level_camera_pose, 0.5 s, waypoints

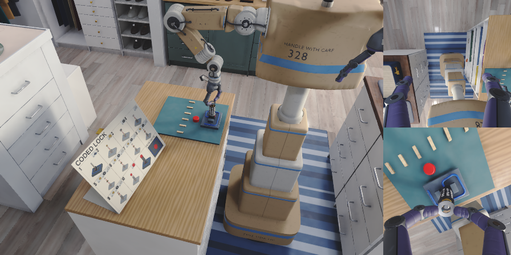R 106 923 1112, 0 100 1, 69 0 73, 24, tips 0 -22 130, 0 18 131. L 490 446 630, 0 100 -1, -97 0 22, 126, tips 0 75 146, 0 -74 147. Base. Camera 1062, 0 70 71, 100 1 0
R526731528500600501569500573024t500500500i500500500 L623612408500600499403500522126t500500500i500500500 B500500500

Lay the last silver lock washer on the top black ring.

R526732528500600501569500573022t500501500i500499499 L623612408500600500402500522126 B500500501
